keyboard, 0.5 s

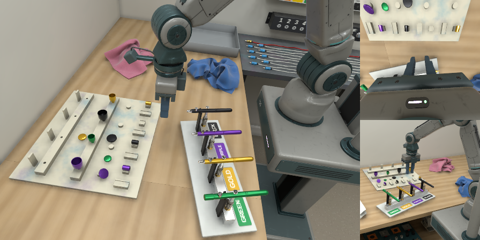R -2 418 466, -1 100 -1, 3 1 100, 25. Base. Camera 1341, 7 70 71, 100 -9 0

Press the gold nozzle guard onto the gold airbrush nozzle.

> a41 f38 w98 e4
